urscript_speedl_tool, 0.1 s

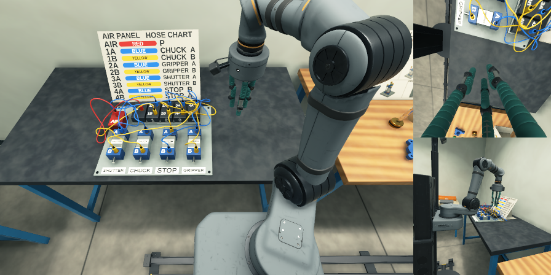R 105 476 459, 0 100 -1, -83 0 56, 32. Base. Head 0 55. Camera 690, 0 82 57, 100 0 0

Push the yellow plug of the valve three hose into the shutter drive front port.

speedl(in_tool([-0.002, -0.005, 0.000, -0.01, 0.01, 0.02]), a=5)
rq_move(190)
set_base([0.000, 0.000, 0.00])
set_head([0.00, 0.00])
